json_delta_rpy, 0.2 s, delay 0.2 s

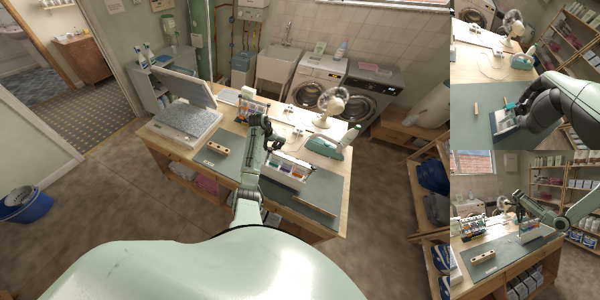R 722 126 258, 0 0 -100, 71 -70 0, 30, tips 19 30 148, 31 79 150, 7 80 150, -13 51 69. Base. Camera 94 40 944, 54 33 -78, 53 -85 0

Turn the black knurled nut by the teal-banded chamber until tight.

{"arm": {"position": {"x": 0.4, "y": -0.2, "z": -0.3}, "rotation": {"roll": 0.2, "pitch": 0.3, "yaw": 16.9}, "grip": 0.29, "ring": {"ring_x": 0.0, "ring_y": -1.5, "ring_z": 3.5}}}
